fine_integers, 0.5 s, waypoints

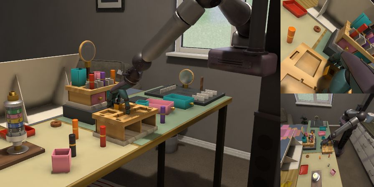R 361 454 78, -4 0 -100, 98 20 -4, 82, tips 15 0 124, 21 96 125, 4 96 125, -12 96 122, -27 92 108. Base. Camera -621 1187 452, 73 -64 -24, -65 -76 1
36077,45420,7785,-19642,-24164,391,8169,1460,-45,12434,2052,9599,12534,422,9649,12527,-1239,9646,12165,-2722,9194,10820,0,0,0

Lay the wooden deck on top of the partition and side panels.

36100,45375,7188,-19656,-24163,388,7865,1470,-164,12432,2049,9702,12532,413,9752,12526,-1271,9750,12141,-2721,9249,10835,13,16,-4
